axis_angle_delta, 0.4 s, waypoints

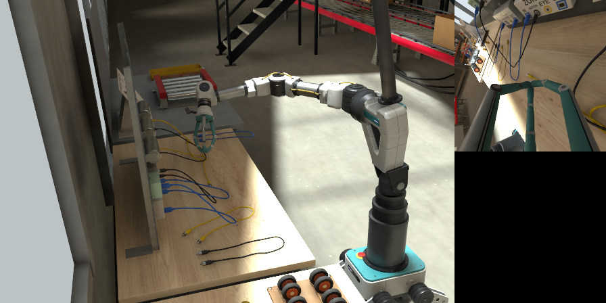R 721 -294 113, 20 74 -64, -13 -63 -77, 0, tips 0 -4 200, 6 4 200, -6 4 200. Base. Camera 1006 1561 986, -18 -88 -43, -97 23 -7

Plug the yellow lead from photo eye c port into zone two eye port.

position: 1.0 4.4 -6.3; rotation: -0.17 0.16 0.97 11.0; thumb: 0.0 0.5 -0.2; index: -0.5 -0.3 -0.2; middle: 0.7 -0.4 -0.3
base: 0.0 0.0 0.0
